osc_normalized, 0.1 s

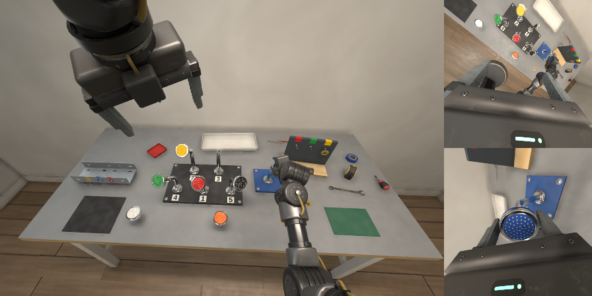R 660 -219 206, 71 0 -71, -68 -26 -68, 74. L 377 112 670, 38 0 -93, 44 -88 18, 110. Base. Head 3 45. Camera 132 3 838, 71 3 -70, 5 -100 0

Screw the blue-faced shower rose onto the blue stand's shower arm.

[0.002, 0.001, 0.002, -0.220, -0.003, 0.217, -0.35, 0.000, 0.000, 0.000, 0.000, 0.000, 0.000, -1.00, 0.000, 0.000, 0.000, 0.000, 0.000]
